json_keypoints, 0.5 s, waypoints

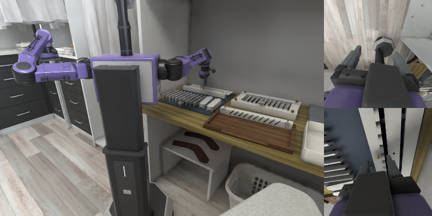R 635 -456 85, 0 0 -100, 85 -52 0, 49. L 147 536 290, 0 0 -100, 77 -64 0, 94. Base. Camera -887 -329 528, 90 14 -40, 15 -99 -2
{"right": {"points": [634.7, -455.6, 204.6, 605.2, -437.8, 84.5, 664.2, -474.1, 84.6]}, "left": {"points": [147.6, 535.7, 409.7, 191.2, 499.3, 289.6, 103.3, 571.8, 289.8]}, "base": [0.0, 0.0, 0.000]}

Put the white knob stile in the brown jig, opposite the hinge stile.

{"right": {"points": [635.8, -455.3, 155.7, 606.3, -437.6, 35.7, 665.2, -473.8, 35.8]}, "left": {"points": [147.6, 535.8, 409.6, 191.3, 499.4, 289.6, 103.3, 571.9, 289.7]}}
